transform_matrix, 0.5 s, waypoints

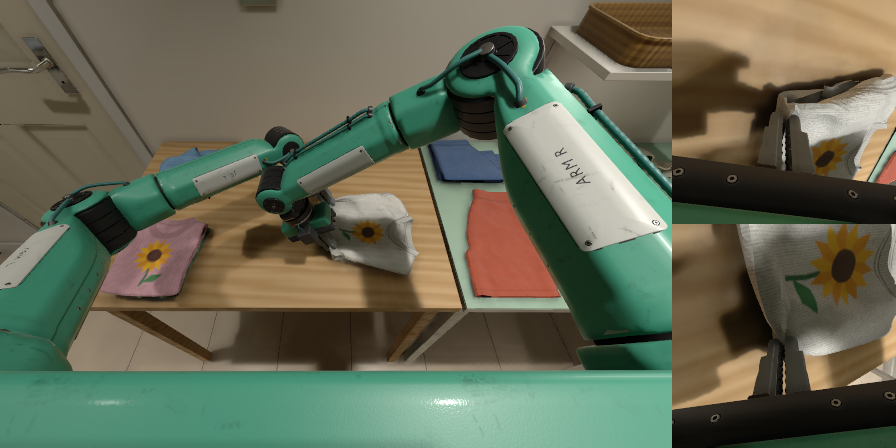R 491 15 40, -2 -47 -88, 0 -89 47, 4. L 628 18 40, 0 -46 -89, 0 -89 46, 4. Base. Head 0 53. Camera 130 2 601, 60 0 -80, 0 -100 0
right matrix: 1.000 -0.005 -0.022 0.491 -0.015 -0.885 -0.465 0.015 -0.017 0.465 -0.885 0.040; gripper: 0.004
left matrix: 1.000 0.000 0.000 0.628 0.000 -0.887 -0.462 0.018 0.000 0.462 -0.887 0.040; gripper: 0.004
base: 0.000 0.000 0.000
head: -0.001 0.921

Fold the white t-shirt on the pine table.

right matrix: 1.000 -0.006 -0.020 0.491 -0.015 -0.887 -0.462 0.022 -0.015 0.463 -0.886 0.033; gripper: 0.003
left matrix: 1.000 -0.001 0.000 0.628 -0.001 -0.888 -0.459 0.026 0.000 0.459 -0.888 0.032; gripper: 0.003
base: 0.000 -0.001 0.000
head: -0.003 0.921
